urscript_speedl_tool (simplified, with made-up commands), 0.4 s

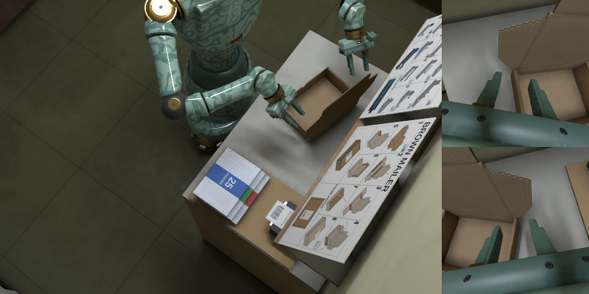R 186 1558 694, 61 71 -34, -52 3 -86, 44. L 416 1560 882, 21 73 -65, -94 -3 -33, 44. Base. Camera 1725, -5 93 36, 100 5 0

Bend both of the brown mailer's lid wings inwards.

right: speedl(in_tool([0.031, 0.082, 0.009, 0.73, 0.13, -0.71]), a=5)
right: rq_move(139)
left: speedl(in_tool([0.035, -0.086, 0.011, -0.75, 0.14, 0.73]), a=5)
left: rq_move(139)
set_base([0.000, 0.000, 0.000])
